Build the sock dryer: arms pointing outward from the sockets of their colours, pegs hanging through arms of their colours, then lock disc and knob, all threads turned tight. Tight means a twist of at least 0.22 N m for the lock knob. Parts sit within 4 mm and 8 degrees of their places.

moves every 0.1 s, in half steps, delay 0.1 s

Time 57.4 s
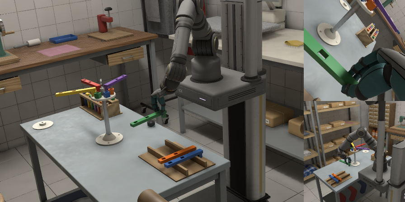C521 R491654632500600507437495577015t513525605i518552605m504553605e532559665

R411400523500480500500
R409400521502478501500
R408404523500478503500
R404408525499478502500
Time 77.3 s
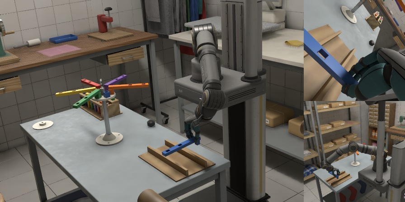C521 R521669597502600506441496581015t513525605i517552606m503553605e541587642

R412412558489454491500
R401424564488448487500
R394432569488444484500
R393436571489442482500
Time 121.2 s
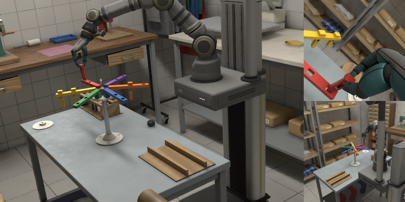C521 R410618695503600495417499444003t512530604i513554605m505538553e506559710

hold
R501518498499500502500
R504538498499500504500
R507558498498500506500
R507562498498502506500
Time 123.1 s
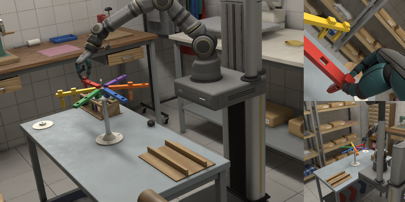C521 R412632695499600492417495445006t513528605i513556605m505538553e506559712

R509464545502500501500t500493500i500504500m500499503
R517494581503500500500i499502500m500499506
R523534608504500498500t500495500m500499506
R523560613504498498500m500500505
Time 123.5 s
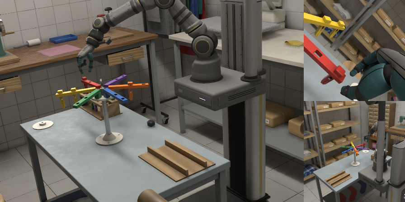C521 R414628704498600493417495445013t512522605i513559606m505537557e508558714

R524576612504498498500m500500504
R524580612504498498500m500500502
R524582609506500500500m500500502
R524582609506500500500
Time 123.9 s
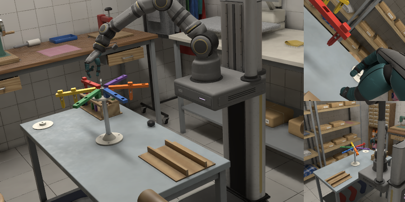C521 R418641724499600496417497444015t512520605i513559606m506536561e507561722

R522586605506500500500
R522590599504500498500
R517598581504500498500
R512602562e475562537
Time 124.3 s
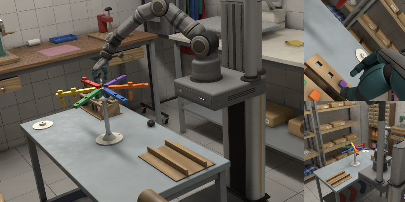C521 R422656742500600498417499444015t512520605i513559606m506536562e504569732

R508592534
R504572514
R500540503
hold
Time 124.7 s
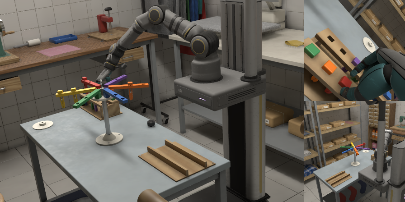C521 R423671749500600499417500444015t512520605i513559606m506536562e501579738

R498502499
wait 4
R500500497
hold
hold
hold
Rt500503500i500496500
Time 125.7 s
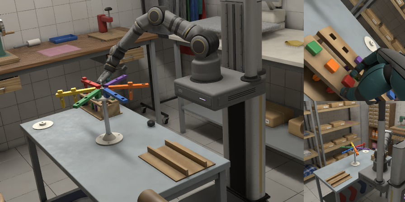C521 R423673749500600499417500444015t512520605i513559606m506536562e500580738

Rt500505500i500494500
Rt500505500i500494500
Rt500505500i500494500
Rt500505500i501494500
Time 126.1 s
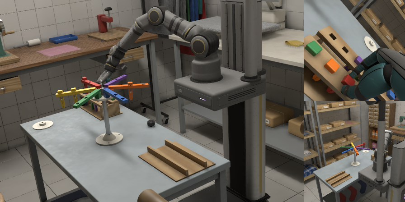C521 R423673749500600499417500444007t512525605i513553606m506536562e500580738

Rt500505500i501493500
Rt501503499i501495499
Rt501507498i501492497m500500498
Rt501511496i502489495m500500497
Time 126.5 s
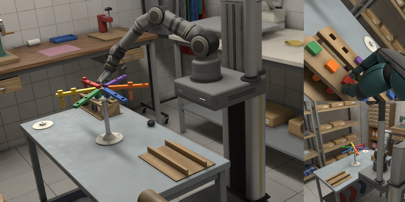C521 R423673749500600499417500444005t513526605i513551606m506536562e500580738

hold
R498494499t501513496i502488496m500500497
R498472499m500500497
R498444499
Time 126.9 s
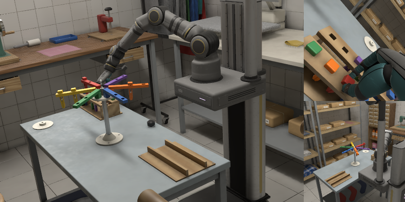C521 R423672748500600499417500444004t513527604i513550605m506537559e500580738

R500412500
R501388498m500500497
R499374492
R499372477
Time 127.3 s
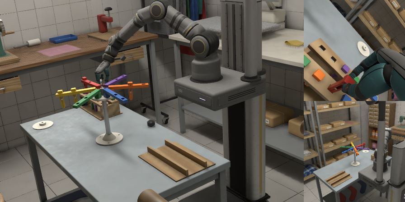C521 R423657749500600500417500444004t513527604i513550606m506537556e503573735

R495382451m500500498
R494394425498500499500
R492410403
R492422391497500497500m500501499
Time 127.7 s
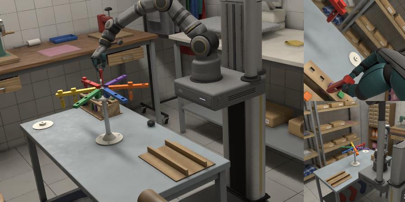C521 R422636740500600499417500444004t513527604i513550606m506537554e508563728

R490430384497500497500
R491432383497500497500
R491432383
R491434383497500497500
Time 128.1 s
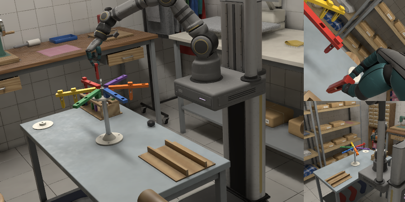C521 R421622717502600498417500444005t513527604i513550606m506538553e513555716

R491434383
R490436382496500499500
R491448383
R490464387
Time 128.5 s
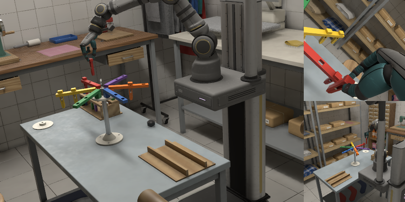C521 R420612699502600496417500444005t513527604i513550606m506538553e515553711

R493498414498500499500
R495524445
R499532477
hold
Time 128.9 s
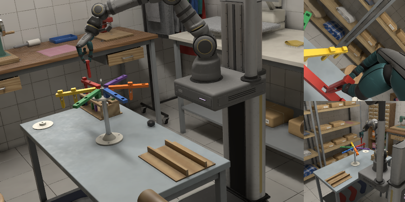C521 R419612684503600496417500444005t513527604i513550606m506538553e515553706

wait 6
R499500502
hold
hold
R496502499
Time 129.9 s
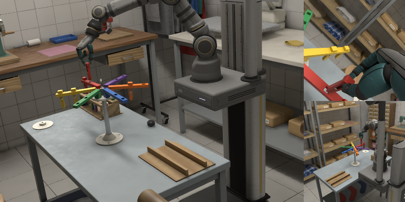C521 R419614684503600495417500444005t513527604i513550606m506538553e514553706

R494506498
R495508496
R498510499
R501514498
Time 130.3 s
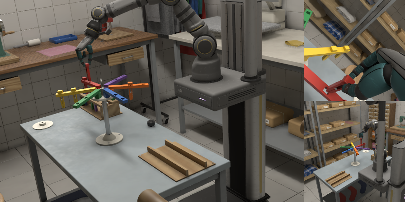C521 R418615684503600495417500444005t513527604i513550606m506538553e514554706

R500516500
R500512500
hold
hold
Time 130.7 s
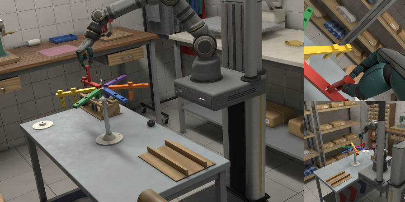C521 R418617684503600496417500444005t513527604i513550606m506538553e513554706

hold
R501520498
R501540498
R503560497499500502500
R503562497
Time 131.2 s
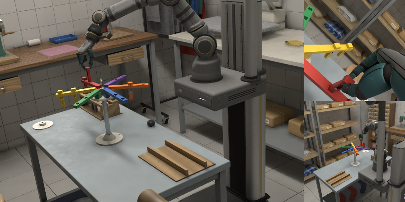C521 R418620684503600495417500444005t513527604i513550606m506538553e513554706

R503558497
R503548497
R501530498
R500512500t503512496
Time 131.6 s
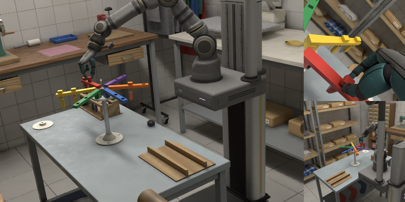C521 R419630683502600495417499444005t513527604i513550606m506538553e511555707

hold
hold
Rt501509497i501491497
R500498500t500503499i501497499
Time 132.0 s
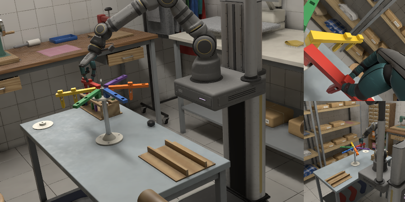C521 R419632683502600495417499444004t514527604i513550606m506538553e510556708

R500496500t499500500i500501500
R500492500t500499500i500501500
R499472502t500498500i500502500
R501450508t500497500i500502500
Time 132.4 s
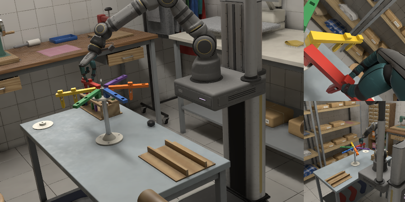C521 R419632683502600495417499444007t513526604i513552606m506538553e510556707

R507432538t500494500i500506500m500500501
R513434573502500501500t500495500m500500503
R518464607t500497500m500500505
R519502621503500500500m500500505
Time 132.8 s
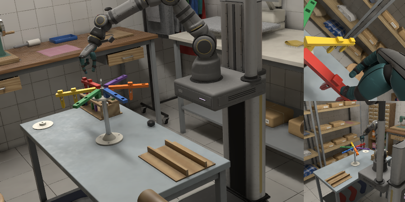C521 R420622689502600495417499444014t513521605i513557606m506538554e514553708

R521542622503500500500m499500505
R519566615m499499504
R520586605503500500500m500500502
R518596598503500500500m500500502
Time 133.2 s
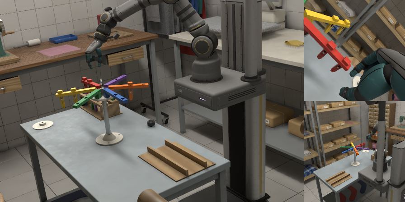C521 R423626710501600497417499444016t513520604i513559606m505537560e515553714

R516602594504500501500
R516604591
R515606585m500499501
R514610578503500500500
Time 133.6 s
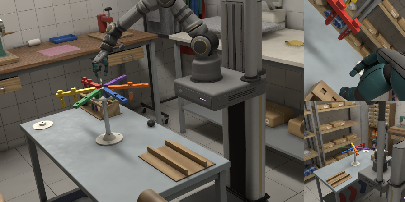C521 R426643727501600498417500444016t513520604i513559606m505537562e511559723

R511614563
R509612548
R506596527502500501500
R502572510
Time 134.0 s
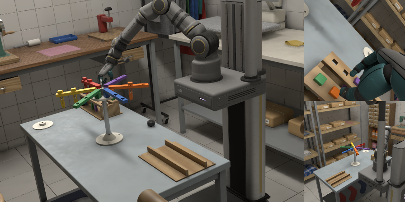C521 R429663739501600499417500444015t513520604i513559606m505536562e505568733

R500542500
hold
hold
hold
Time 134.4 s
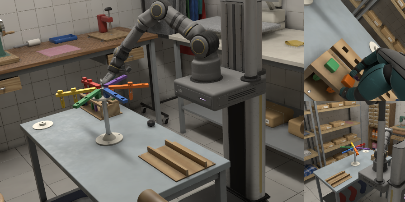C521 R429673740500600499417500444015t513520604i513559606m505536562e503574737

Ri500500499
hold
hold
R500500497
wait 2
Rt500505500i500497500
hold
Rt500505500i500497500
